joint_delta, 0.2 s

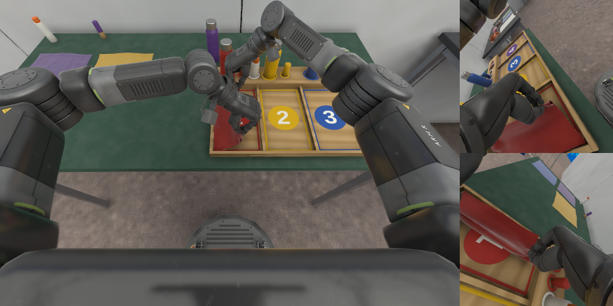R joints 84 12 -73 45 104 -73 -63, 610 -23 871, 0 0 -100, 0 100 0, 0, tips 17 38 124, 24 47 125, 6 43 123, -10 43 56, -22 42 51. L joints 86 26 -88 102 91 -53 -17, 414 -46 870, 0 -1 -100, 0 100 -1, 0, tips 15 -29 123, 22 -41 122, 5 -39 121, -10 -43 56, -22 -42 51. Torso joints 243. Base. Head 0 57. Camera 104 0 1312, 46 0 -89, 0 -100 0

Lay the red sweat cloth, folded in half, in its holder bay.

R493512495505506504489501t502528486i494486494m498491493r500500500l501499501 L495485491489489510505500t502477491i496509495m499506496r500501500l500500500 B500500500
